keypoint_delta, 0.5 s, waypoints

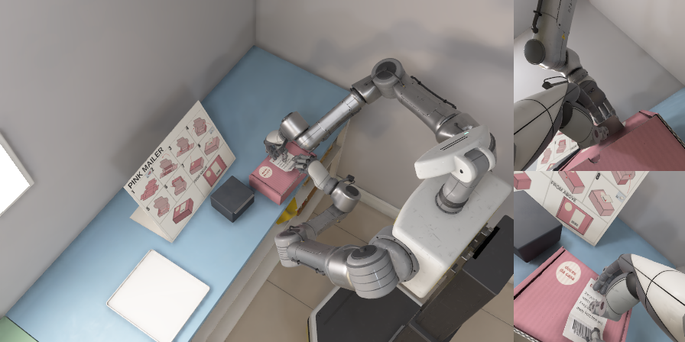R 95 1655 1082, 26 95 -14, -75 29 59, 21, tips 15 32 134, 25 68 135, 6 70 135, -11 70 131. L 156 1645 1051, -67 53 52, 41 85 -33, 3, tips 17 -38 133, 17 -65 135, 7 -49 72, -11 -45 64. Base. Camera 2527, 1 85 53, 100 -1 0

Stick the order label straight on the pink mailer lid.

R501510499511494494498501505t500500500i502519504m500500500r500501500 L499501500505507497497492503t499510502i500499501m500502507r500501507 B500500500
